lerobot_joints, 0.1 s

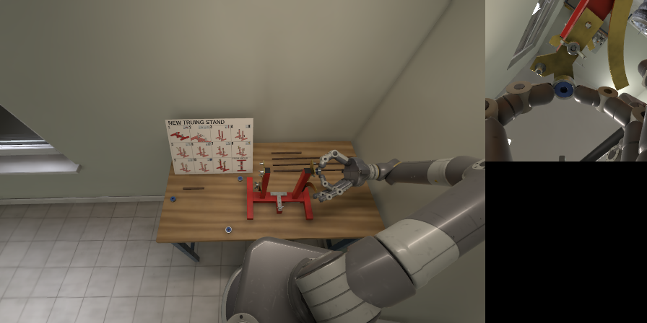R joints 53 68 26 94 -6 115 53, 466 -29 300, -21 98 -1, -84 -19 -50, 21, tips 0 -26 159, 30 94 177, 0 19 161, -30 99 175. Torso joints 974. Base. Camera 9 171 981, 54 12 -83, 22 -98 0
{"j1.pos": 52.9, "j2.pos": 67.6, "j3.pos": 25.9, "j4.pos": 93.8, "j5.pos": -6.1, "j6.pos": 114.8, "j7.pos": 52.8, "grip.pos": 14, "thumb_x.pos": 0.0, "thumb_y.pos": -25.8, "thumb_z.pos": 158.6, "index_x.pos": 30.3, "index_y.pos": 94.0, "index_z.pos": 176.7, "middle_x.pos": 0.0, "middle_y.pos": 19.0, "middle_z.pos": 160.6, "ring_x.pos": -30.3, "ring_y.pos": 98.5, "ring_z.pos": 175.3, "t1.pos": 974.5, "forward.pos": 0.0, "left.pos": 0.0, "turn_left.pos": 0.0}

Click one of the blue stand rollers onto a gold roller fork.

{"j1.pos": 52.5, "j2.pos": 67.2, "j3.pos": 25.8, "j4.pos": 94.9, "j5.pos": -5.1, "j6.pos": 113.7, "j7.pos": 52.9, "grip.pos": 5, "thumb_x.pos": 0.0, "thumb_y.pos": -17.7, "thumb_z.pos": 154.2, "index_x.pos": 30.3, "index_y.pos": 94.0, "index_z.pos": 176.8, "middle_x.pos": 0.0, "middle_y.pos": 6.0, "middle_z.pos": 153.1, "ring_x.pos": -30.3, "ring_y.pos": 99.0, "ring_z.pos": 175.1, "t1.pos": 974.5, "forward.pos": 0.1, "left.pos": 0.0, "turn_left.pos": 0.0}
